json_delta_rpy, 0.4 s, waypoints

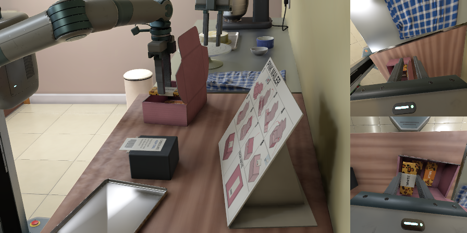R 646 6 117, 0 -1 -100, 12 99 -1, 50. L 772 268 205, -6 -13 -99, 99 -12 -4, 36. Base. Camera 1027 -1434 619, -22 90 -38, 98 21 -6

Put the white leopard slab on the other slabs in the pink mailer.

{"right": {"position": {"x": 8.3, "y": 72.4, "z": -69.5}, "rotation": {"roll": 0.3, "pitch": -0.3, "yaw": 0.0}, "grip": 0.37}, "left": {"position": {"x": -0.1, "y": 0.8, "z": -0.1}}}
